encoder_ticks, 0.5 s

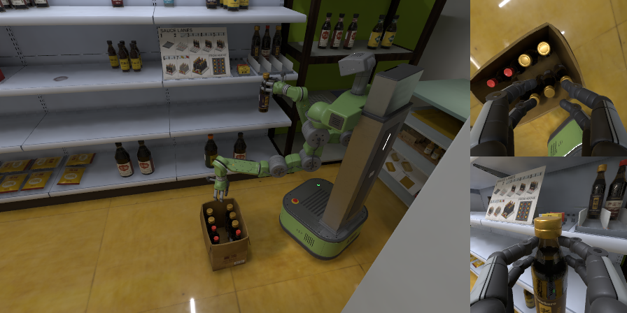R joints -51 6 72 77 104 89 -97, 555 93 924, 100 6 -3, 6 -100 0, 25, tips 18 -20 145, 18 21 145, -18 34 146, -18 -32 146. L joints 53 -2 64 38 43 -124 113, 363 570 387, 0 0 -100, 55 -84 0, 38, tips 19 27 147, 18 -27 147, -18 -27 147, -18 27 147. Torso joints 255. Base. Camera -497 1189 1489, 61 -51 -60, -62 -78 3
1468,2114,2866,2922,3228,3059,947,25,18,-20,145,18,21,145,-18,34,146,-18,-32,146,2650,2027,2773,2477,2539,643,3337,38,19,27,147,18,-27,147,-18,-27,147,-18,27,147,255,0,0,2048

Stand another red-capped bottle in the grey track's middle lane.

1522,2393,2897,2698,3188,3141,850,10,19,8,131,18,-21,121,-18,-18,120,-18,19,119,2782,2149,2613,2424,2457,784,3239,38,18,28,146,18,-26,146,-18,-28,146,-18,28,147,255,0,0,2048
